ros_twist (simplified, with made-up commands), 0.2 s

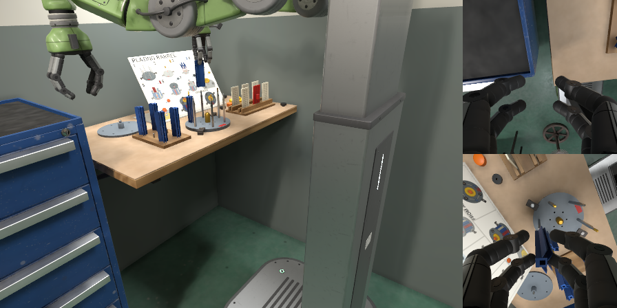R 574 -198 1049, -2 0 -100, -87 49 2, 25, tips 18 -21 147, 18 20 146, -18 16 149, -18 -13 148. L 467 355 1036, 0 0 -100, -16 -99 0, 37, tips 18 27 147, 18 -26 146, -18 -26 146, -18 26 146. Base. Camera -315 698 1179, 59 -70 -40, -77 -63 -4

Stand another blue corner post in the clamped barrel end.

right_twist: {linear: {x: 0.003, y: -0.001, z: -0.050}, angular: {x: 0.07, y: 0.09, z: 0.03}}
right_gripper: {position: 0.025}
right_thumb: {thumb_x: 0.000, thumb_y: 0.000, thumb_z: 0.000}
right_index: {index_x: 0.000, index_y: 0.000, index_z: 0.000}
right_middle: {middle_x: 0.000, middle_y: 0.000, middle_z: 0.000}
right_ring: {ring_x: 0.000, ring_y: 0.000, ring_z: 0.000}
left_twist: {linear: {x: 0.000, y: 0.000, z: 0.000}, angular: {x: 0.00, y: 0.00, z: 0.00}}
left_gripper: {position: 0.037}
left_thumb: {thumb_x: 0.000, thumb_y: 0.000, thumb_z: 0.000}
left_index: {index_x: 0.000, index_y: 0.000, index_z: 0.000}
left_middle: {middle_x: 0.000, middle_y: 0.000, middle_z: 0.000}
left_ring: {ring_x: 0.000, ring_y: 0.000, ring_z: 0.000}
cmd_vel: {linear: {x: 0.000, y: 0.000}, angular: {z: 0.00}}
